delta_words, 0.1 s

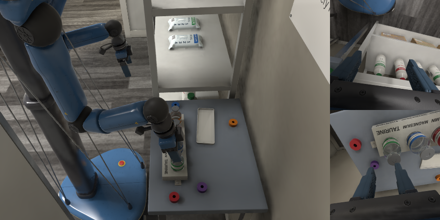R 5 809 556, 25 97 -1, 2 0 100, 41. L -220 869 1109, 15 99 1, -4 0 100, 94. Base. Camera 962, -3 73 68, 100 4 0

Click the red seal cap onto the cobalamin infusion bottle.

R left 8 down 17 near 41 cw 4 open 8 L right 0 B500500500
